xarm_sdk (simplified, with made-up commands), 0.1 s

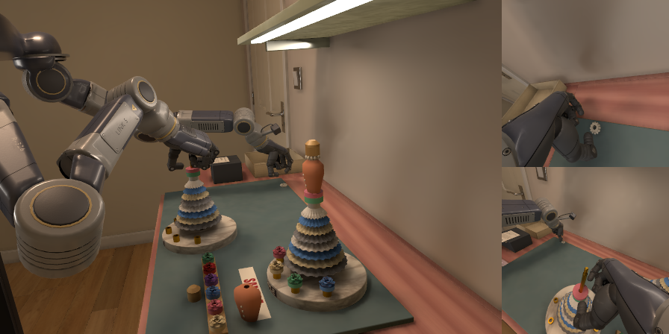R 424 6 1029, -7 45 -89, 99 17 0, 26, tips 16 18 106, 16 75 107, 6 44 74, -10 40 65, -22 39 59. L 717 301 886, 9 -13 -99, -82 -57 0, 22, tips 16 -21 107, 17 -72 108, 6 -43 74, -10 -40 66, -21 -40 59. Base. Camera 422 -805 1245, 16 95 -27, 98 -19 -7
right.set_servo_cartesian([424.3, 5.8, 1028.6, 179.9, -27.0, 99.6])
right.set_gripper_position(232)
right.move_thumb(16.1, 18.2, 106.5)
right.move_index(16.3, 75.1, 107.3)
right.move_middle(6.3, 43.6, 73.7)
right.move_ring(-9.8, 40.1, 65.3)
right.move_little(-21.6, 39.1, 58.9)
left.set_servo_cartesian([717.4, 301.4, 885.8, -179.8, -9.0, -55.0])
left.set_gripper_position(191)
left.move_thumb(16.2, -21.2, 106.6)
left.move_index(16.7, -72.5, 107.6)
left.move_middle(6.4, -43.1, 74.0)
left.move_ring(-9.8, -39.9, 65.8)
left.move_little(-21.1, -39.5, 59.0)
base.move(0.0, 0.0, 0.0)

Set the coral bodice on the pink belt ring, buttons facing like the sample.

right.set_servo_cartesian([425.4, 4.5, 1031.7, 179.9, -27.0, 99.6])
right.set_gripper_position(236)
right.move_thumb(16.0, 18.2, 106.5)
right.move_index(16.2, 75.2, 107.2)
right.move_middle(6.3, 43.7, 73.8)
right.move_ring(-9.8, 40.1, 65.5)
right.move_little(-21.4, 39.1, 59.1)
left.set_servo_cartesian([717.4, 301.5, 885.7, -179.8, -9.0, -55.0])
left.move_thumb(16.3, -21.1, 106.6)
left.move_index(16.5, -71.9, 107.2)
left.move_middle(6.3, -43.3, 74.4)
left.move_ring(-9.9, -39.8, 65.8)
left.move_little(-20.9, -39.6, 59.1)
